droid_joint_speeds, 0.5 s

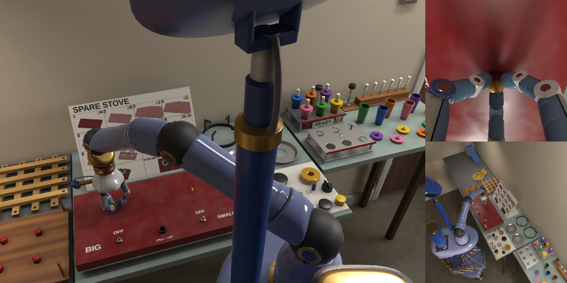R joints -67 59 -13 62 13 60 65, 354 526 73, -1 -1 -100, 98 -20 -1, 12, tips 0 -14 146, 12 7 146, -12 7 146. Torso joints 575. Base. Camera -416 198 948, 78 2 -63, 2 -100 -1

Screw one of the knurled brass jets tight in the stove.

[-0.20, 0.06, -0.42, 0.01, 0.42, 0.06, 2.02, 1.00, 0.000, 0.000, 0.000, 0.000, 0.000, 0.000, 0.000, 0.000, 0.000, 0.000, 0.000, 0.000, 0.000]
